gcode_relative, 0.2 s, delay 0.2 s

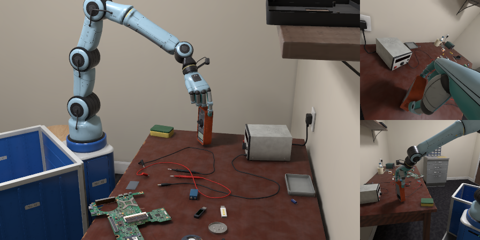R 571 -551 159, 13 -6 -99, -25 -97 3, 50, tips 18 10 148, 18 103 149, 8 53 75, -12 50 67, -26 49 61. Camera -495 -1906 769, 53 77 -36, 82 -57 0

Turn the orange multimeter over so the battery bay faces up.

G91 G1 X6.8 Y2.8 Z-6.2 A-1.5 B-4.8 C-3.9 S34.8
